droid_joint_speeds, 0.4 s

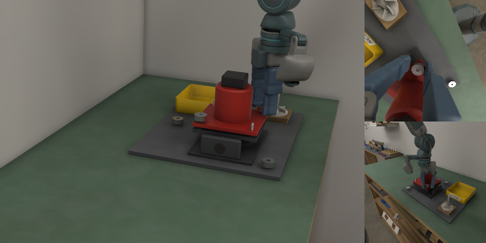R joints -4 35 113 0 32 -53, 529 39 86, 0 0 -100, -84 55 0, 34. Torso joints 256. Camera 40 1086 488, 53 -77 -36, -82 -58 4

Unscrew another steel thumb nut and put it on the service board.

[-0.03, 0.02, -0.05, -0.02, 0.03, 1.25, 0.99, 0.000]
